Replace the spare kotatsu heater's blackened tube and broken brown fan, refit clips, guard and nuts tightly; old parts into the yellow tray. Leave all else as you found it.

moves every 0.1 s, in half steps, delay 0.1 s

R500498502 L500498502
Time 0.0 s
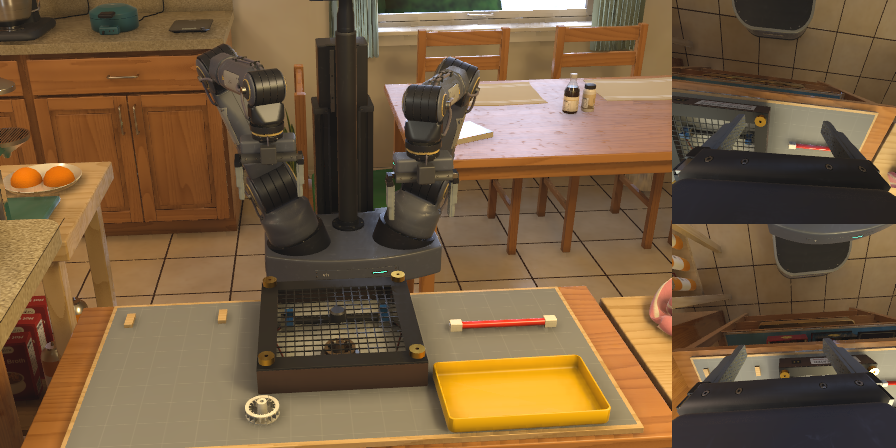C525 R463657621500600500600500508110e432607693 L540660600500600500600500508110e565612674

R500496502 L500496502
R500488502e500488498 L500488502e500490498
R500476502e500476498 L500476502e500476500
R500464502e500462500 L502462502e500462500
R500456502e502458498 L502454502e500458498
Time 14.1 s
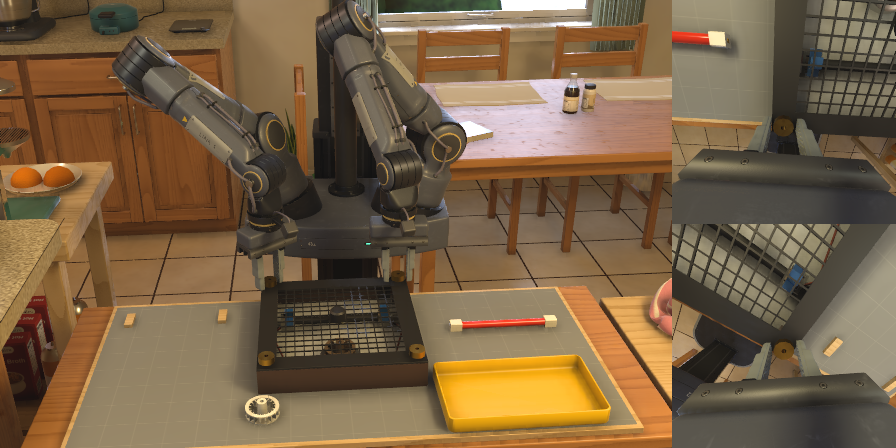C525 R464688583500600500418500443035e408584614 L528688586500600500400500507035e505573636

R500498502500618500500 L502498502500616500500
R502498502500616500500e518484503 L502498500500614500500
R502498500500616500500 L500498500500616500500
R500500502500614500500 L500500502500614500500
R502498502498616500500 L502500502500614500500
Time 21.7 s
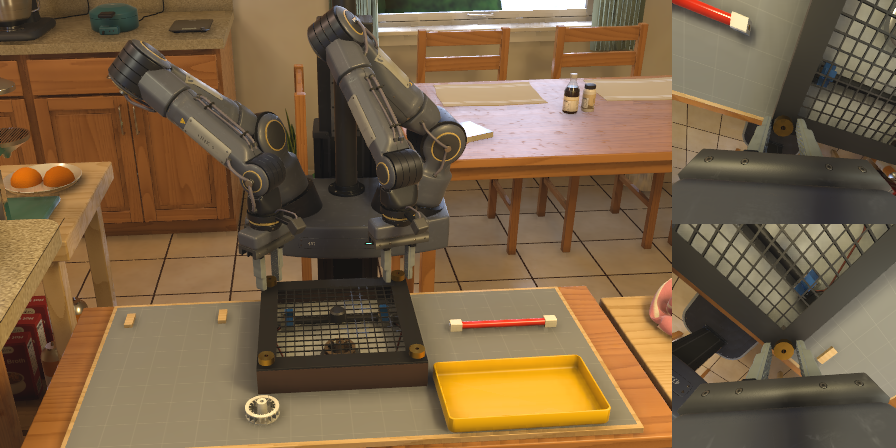C525 R463688583500600500439500421035e406586614 L527688586500600499404500471035e499577638

R502498502500508500500 L502500502500508500500
R502500502500546500500 L502500502500548500500
R502500502500588500500 L502498502500590500500
R502498502500612500500 L502498502500612500500
R502498502500616502500 L502498500500616500500
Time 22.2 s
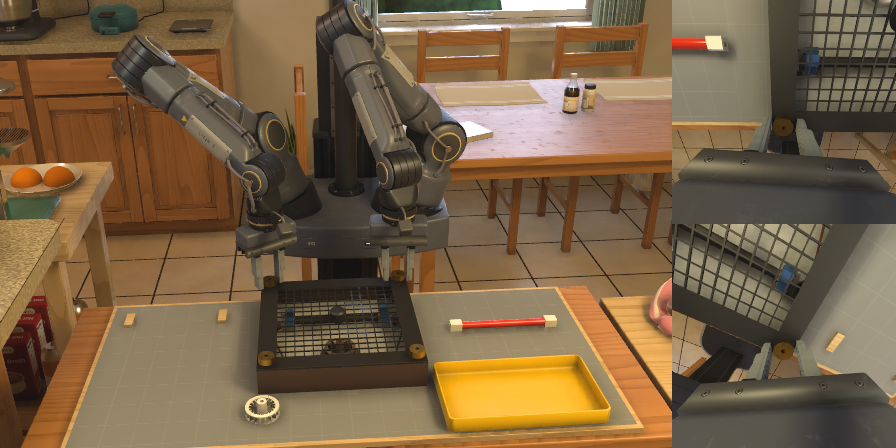C525 R463688583500600500412500453035e407584614 L528688586500600500401500513035e504574637

R500498502500616502500 L502498500500614500500
R502498502498616500500 L502498502500616500500
R500498502498616500500 L502500502500616500500
R500498502500618500500e520484505 L500500502500618500500
R500498500500616500500 L500498502500616500500
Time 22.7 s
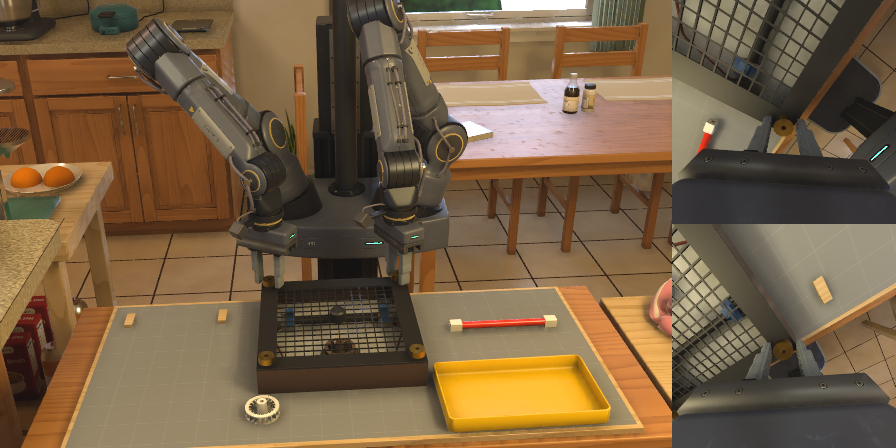C525 R463688583500600500415500553035e415577616 L528688586500600500462500592035e518566632

R500500502500616500500 L500498502500616500500
R502498502500618500500 L502498502500616500500
R502498502500616500500 L502500502500614500500
R502498502498616500500 L502500502500616500500
R500500502500614502500 L500498502500614500500
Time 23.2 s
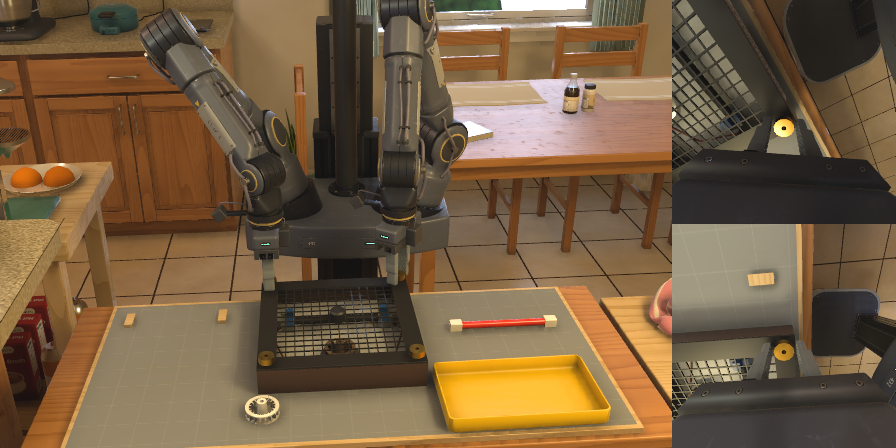C525 R463688583500600500505500600035e421573617 L528688586500600500562500579035e532563628

R500498502500614500500 L500498502500612500500
R502498502500614500500e520490505 L502498502500614500500
R502498502500614500500 L502498502500614500500
R500500502500616500500 L500500502500616500500
R500498502500616500500 L500500502500614500500
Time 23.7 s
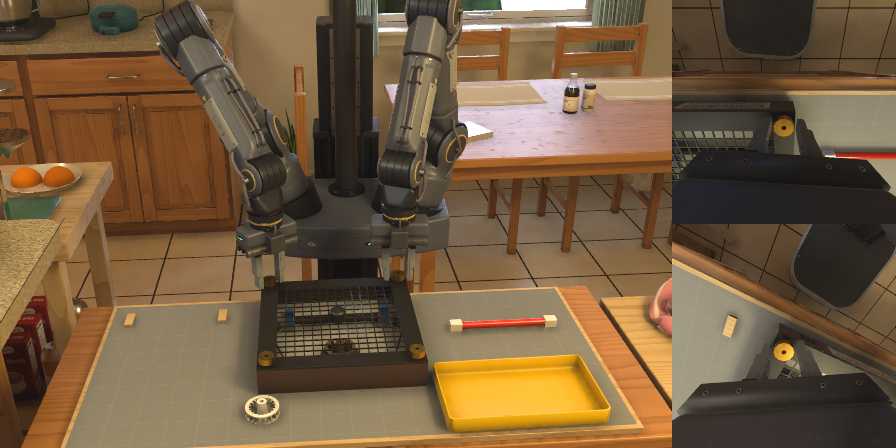C525 R464688583500600500588500547035e427569619 L528688586500600499599500486035e545562624

R500498502500616500500 L500498502500614500500
R502498500500616500500 L500498500500614500500e531506486
R500500502500616500500 L500500500500614498500
R500500502500616502500 L500500502500616498500
R500498502500614502500 L500498502500616500500
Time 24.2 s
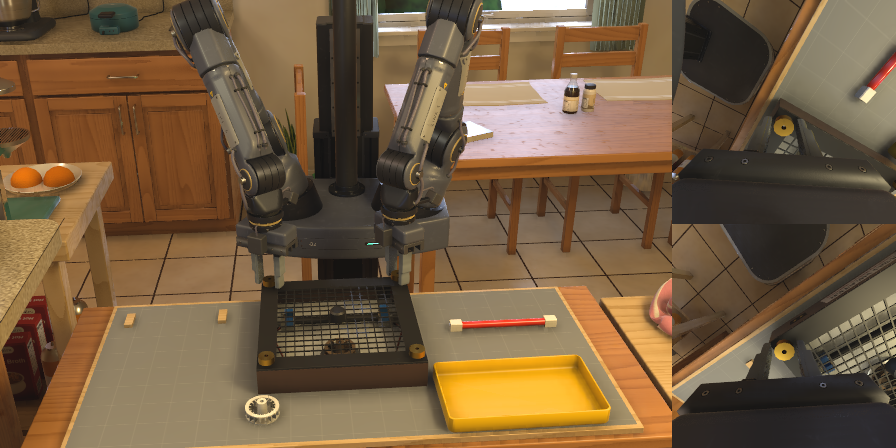C525 R464688583500600500590500456035e435566620 L528688586500600500548500412035e554563620

R502498502498616500500 L502498502500616500500
R500500502498616500500e526492504 L502498502500614500500
R500500502500618500500 L500500502500616500500
R500498502500614500500 L500500502500614500500
R500498502500612500500 L500500502500614500500
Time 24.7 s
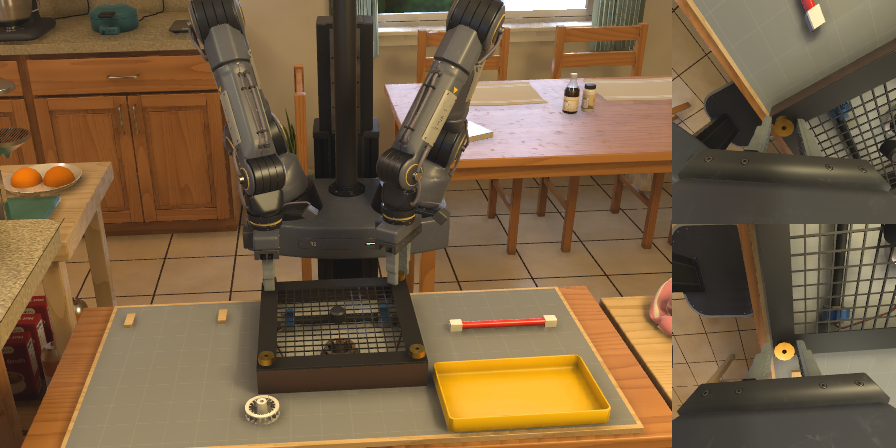C525 R464688583500600500496500400035e443564621 L528688586500600500439500421035e564566616

R500498502500606500465 L500498502500608500465
R500498500498568500500 L500498502500568500500
hold
R500500504500504500500
hold
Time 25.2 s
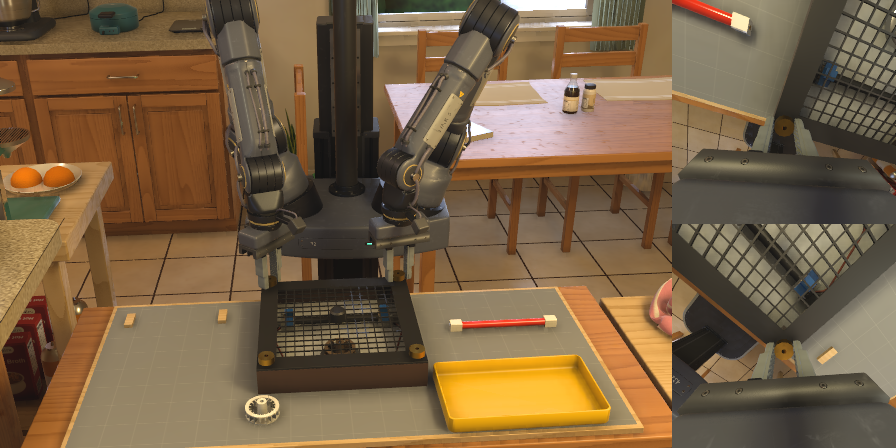C525 R464688583500600500439500421025e450563623 L528688586500600500404500471026e570569614

hold
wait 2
R500500504500452500500 L500500502500454500500
R500500504500406500500 L500500502500406500500
R500500504502384500500 L500500502500384500500
R500500504502384500500 L500500502500384500500
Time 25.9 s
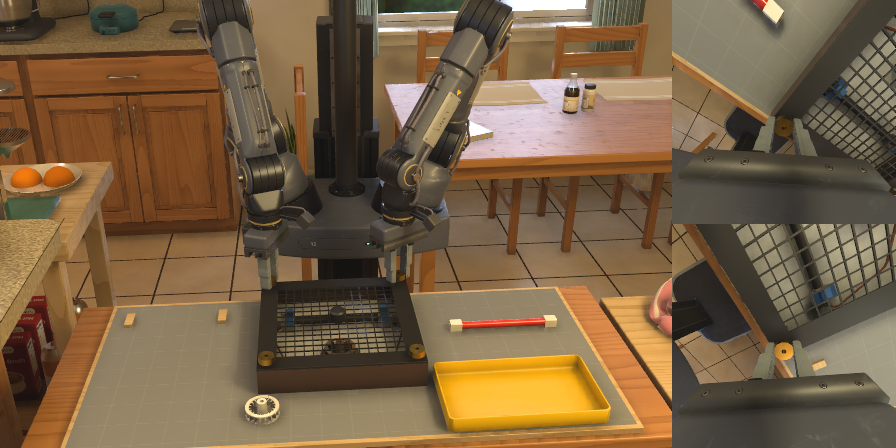C525 R464688583500600500477500403025e447563622 L528688586500600500425500434025e567568615

R500500504500384500500e459510491 L500500502500386500500
R500500504500384500500 L500500502500386500500
R500500504500384500500 L500500502500386500500e459488515
R500500504500380500500 L500500502500382500500
R500500504502382502500 L500500502500384500500
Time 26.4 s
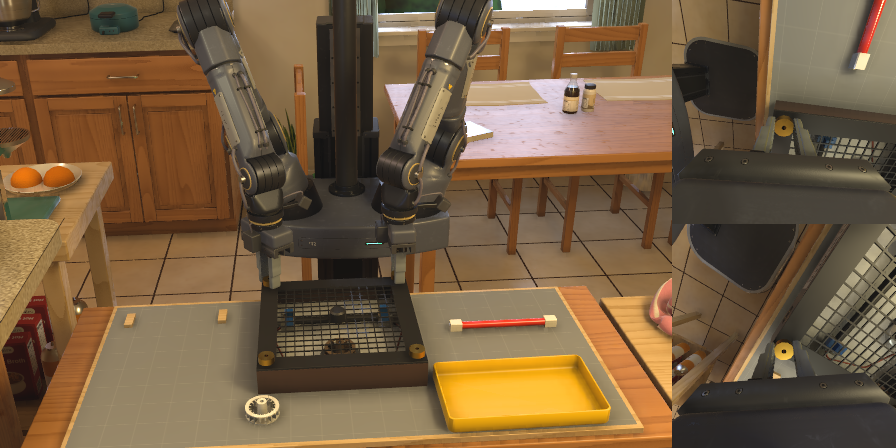C525 R464688583500600499572499430025e438565621 L528688586500600500519500402025e559564618

R500500504502382502500 L500500502500384500500
R500500504500380500500 L500500502500382500500
R500500504500382500500 L500500502500384500500
R500500504500382502500 L500500502500384500500
R500500504500382502500 L500500502500384500500
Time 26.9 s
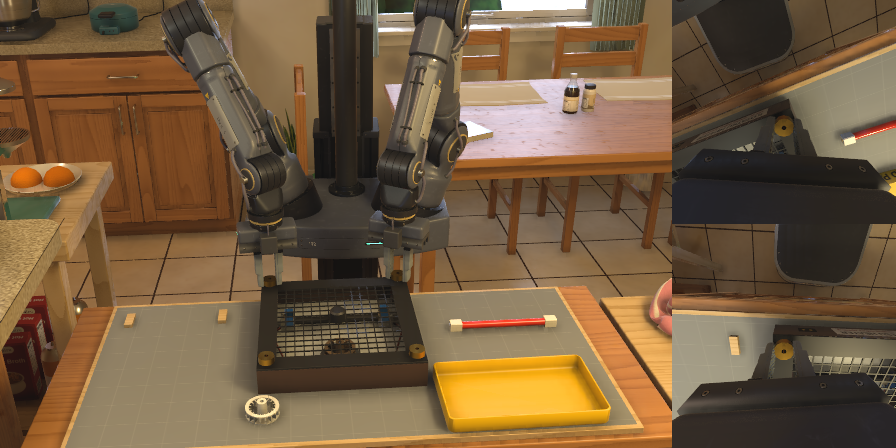C525 R464687583500600499596500528025e430568620 L528688586500600500595500469025e549562622

R500500504502382500500 L500500502500384500500
R500500504502382500500e467520490 L500500502500382500500
R500500502500384502500 L500500502498386500500
R500500502500380500500 L500500502500384500500
R500500502500382500500 L500500502500384500500
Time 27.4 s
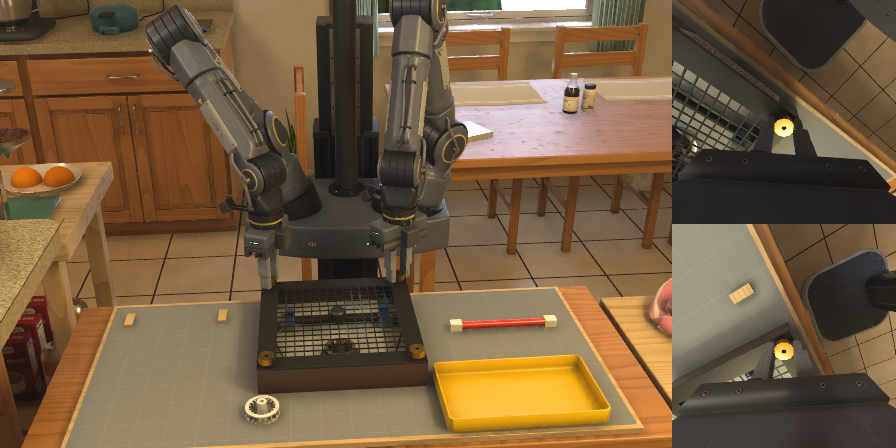C525 R464687583500600500524500597025e423572618 L528688586500600500575500566025e538562626

R500500502500382500500 L500500502500382500500
R500500502500382500500 L500500502500382500500
R500500502500384500500 L500500502500384500500e439516518
R500500502500384502500 L500500502500386500500
R500500502500382502500e469526490 L500500502500384500500
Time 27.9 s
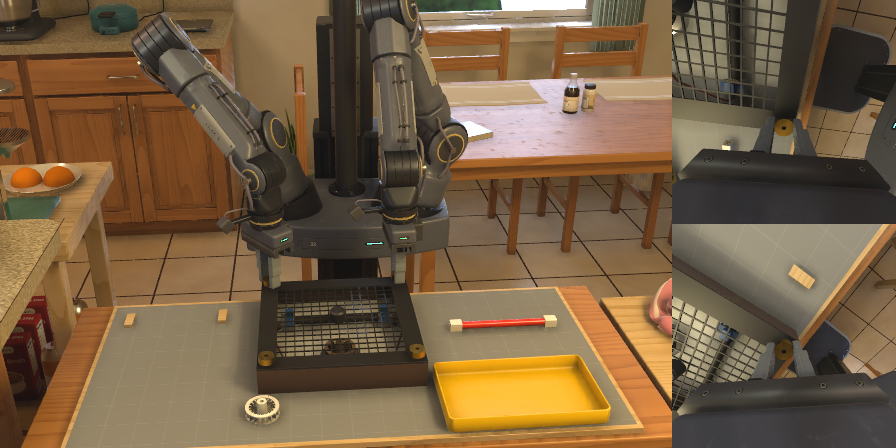C525 R464687583500600500435500576025e417576617 L528687586500600500490500599025e524564631

R500500502500382500500 L500500502500382500500
R500500502502384500500 L500500502500384500500
R500500502500384502500 L500500502500384500500
R500500502500386500500 L500500502500386500500
R500500502500386500500 L500500502500386500500
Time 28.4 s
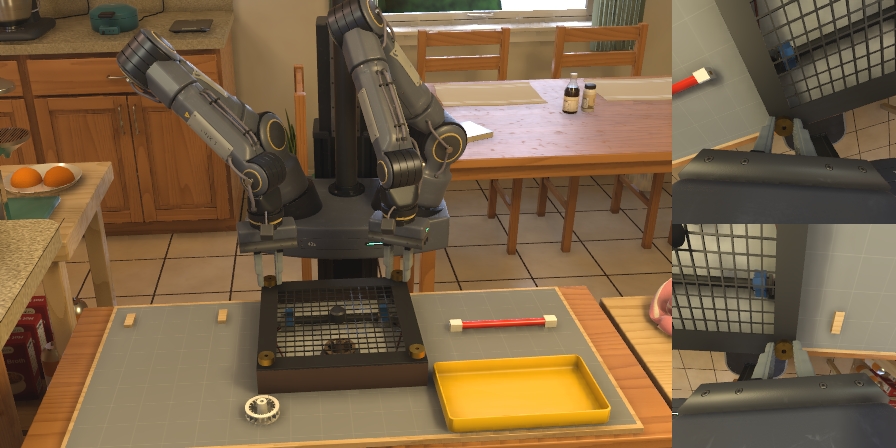C525 R464687583500600500404500472025e410582615 L528687586500600500405500530025e509571636

R500500502500390502510 L500500502500390500510e439546514
R500500502500430502500 L500500502500430500500
R500500502500472500500
hold
hold
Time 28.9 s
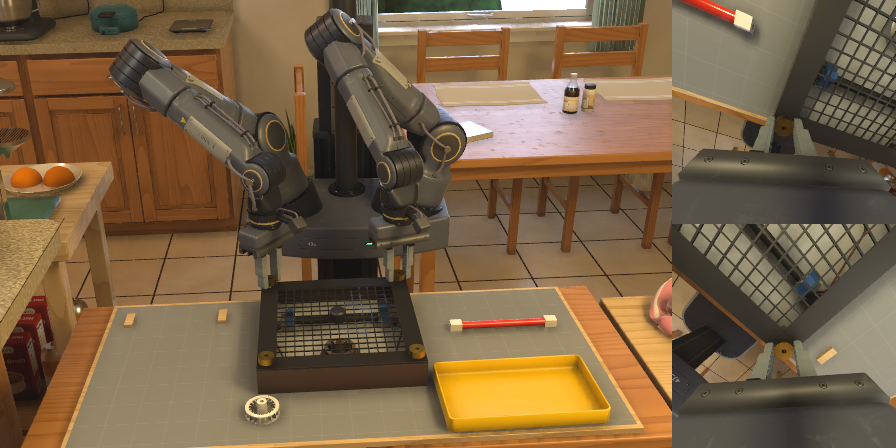C525 R464687583500600500440500420034e406586614 L528687586500600500405500468034e498579639

hold
R502498502500508500500 L504500502500508500500
R502498502500546500500 L502500502500546500500
R502498502500590500500 L502500502500588500500
R502498502500612500500e520480503 L502498502500612500500
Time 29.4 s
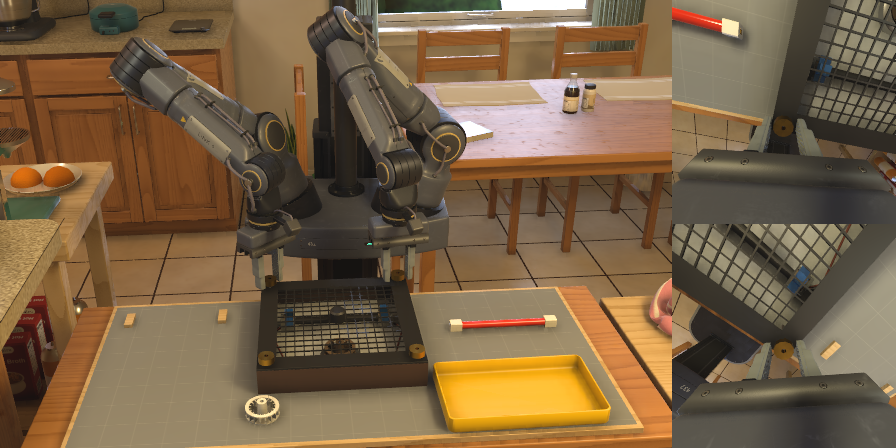C525 R463688583500600500424500435035e406585614 L527688586500600500401500490035e499577638

R502498502500616500500 L502498502500618500500e551466487
R500498500500614502500 L500498502500614500500
R500498502500616502500 L502500502500614500500
R502498502498616500500 L502498502500616500500
R502500502498616500500 L502498502500616500500
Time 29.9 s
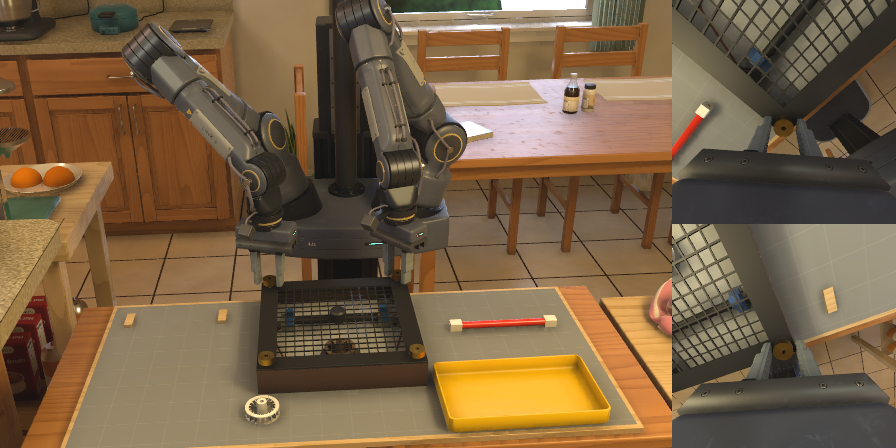C525 R463687583500600500403500523035e412579616 L528688586501600500433500574035e513569635

R500498502500618500500 L500498502500616500500
R500498502500618500500 L500500502500618502500
R502498502500616500500 L502500502500616500500
R502500502500614502500e520488501 L502498502500614500500
R502500500500616502500 L500498500500614500500
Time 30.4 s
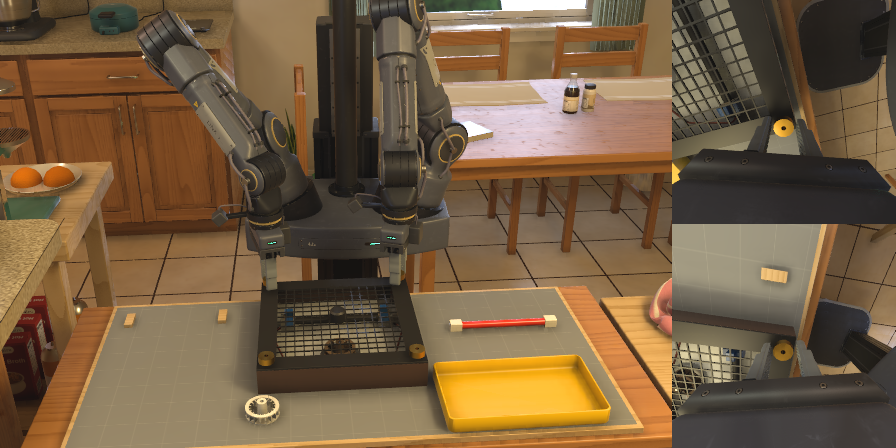C525 R464687583500600500482500598035e419574618 L528688586500600499541500591035e528563630

R500498502500616500500 L500498500500614500500
R500498502498616500500 L502498502500616500500
R500498502498616500500 L500498504500616500500
R502498502500614500500 L500500502500614500500
R502498502500614500500 L500500500500614500500
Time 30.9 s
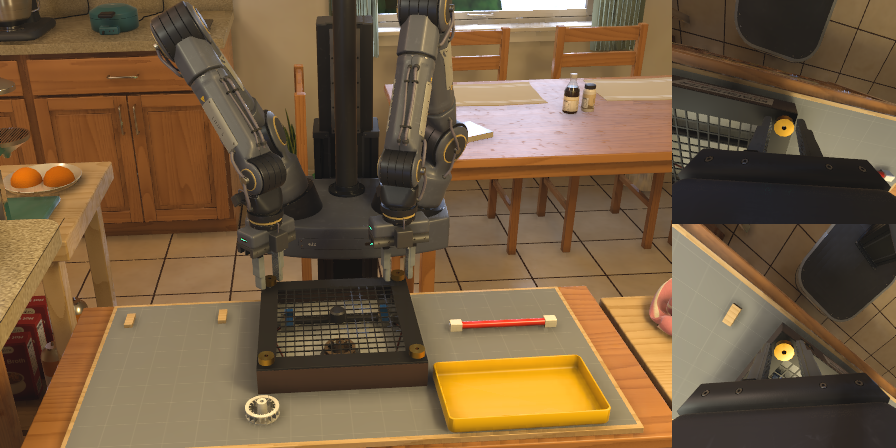C525 R463688583500600500569500572035e426570619 L528687586500600499598500520035e541562625

R500500502500614500500 L502498500500614500500
R500500502500616500500 L502498502500614500500
R500498502500614500500 L500500502500612500500
R502498500498616500500 L500500502500614498500e529506484
R500498502500618500500 L500498502500618498500
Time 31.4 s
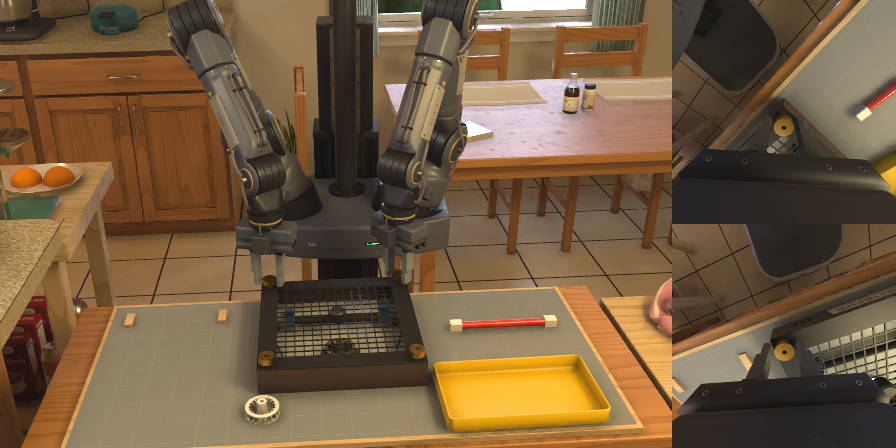C525 R464687583500600500594500466035e433567620 L528688586500600500559500419035e552563621

R500500504500614500500e524492502 L500498502500614500500
R500498502500616500500 L500500502500616500500
R500498502500614500500 L500500502500614500500
R500498500500616500500 L500498502500616500500
R500500502500614502500 L502498502500614500500
